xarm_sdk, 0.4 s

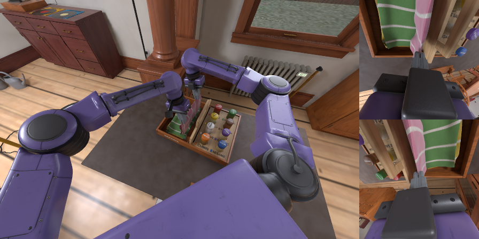R 524 -333 152, -23 -17 -96, 76 59 -28, 2. L 412 -190 151, -22 -17 -96, -76 -59 28, 2. Base. Head -25 55. Camera 116 -31 635, 52 -24 -82, -42 -91 0
right.set_servo_cartesian([523.8, -332.5, 151.9, -163.4, -0.3, 127.7])
right.set_gripper_position(19)
left.set_servo_cartesian([411.9, -189.7, 150.6, 163.6, 0.0, -52.2])
left.set_gripper_position(19)
base.move(0.0, 0.0, 0.0)
head.move(-25.1, 55.0)

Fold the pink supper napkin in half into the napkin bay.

right.set_servo_cartesian([544.8, -314.8, 128.0, -161.2, -0.1, 127.7])
right.set_gripper_position(27)
left.set_servo_cartesian([432.9, -172.7, 126.7, 161.0, 0.0, -52.3])
left.set_gripper_position(27)
head.move(-25.0, 54.9)
